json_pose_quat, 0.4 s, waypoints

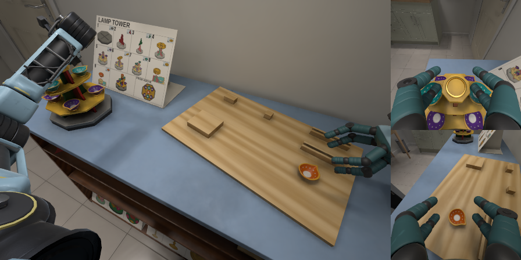R 536 -139 932, -16 81 -57, 98 19 0, 64, tips 19 -40 131, 19 40 131, -19 40 131, -19 -40 131. L 454 725 1012, 2 84 -54, 100 -1 3, 56, tips 19 37 131, 19 -35 131, -19 -37 131, -19 37 131. Base. Head 27 45. Camera 126 38 1295, 63 32 -71, 45 -89 0
{"right": {"position": [0.536, -0.139, 0.932], "rotation": [0.359, -0.566, -0.682, -0.294], "gripper": 0.064, "thumb": [0.019, -0.040, 0.131], "index": [0.019, 0.040, 0.131], "middle": [-0.019, 0.040, 0.131], "ring": [-0.019, -0.040, 0.131]}, "left": {"position": [0.454, 0.725, 1.012], "rotation": [0.328, -0.619, -0.623, -0.348], "gripper": 0.056, "thumb": [0.019, 0.037, 0.131], "index": [0.019, -0.035, 0.131], "middle": [-0.019, -0.037, 0.131], "ring": [-0.019, 0.037, 0.131]}, "base": [0.000, 0.000, 0.000], "head": [0.470, 0.786]}

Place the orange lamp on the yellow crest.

{"right": {"position": [0.531, -0.113, 0.870], "rotation": [0.377, -0.506, -0.730, -0.262], "gripper": 0.065, "index": [0.019, 0.041, 0.131], "middle": [-0.019, 0.041, 0.131], "ring": [-0.019, -0.041, 0.131]}, "left": {"gripper": 0.063, "thumb": [0.019, 0.040, 0.131], "index": [0.019, -0.040, 0.131], "middle": [-0.019, -0.041, 0.131], "ring": [-0.019, 0.041, 0.131]}, "head": [0.468, 0.786]}
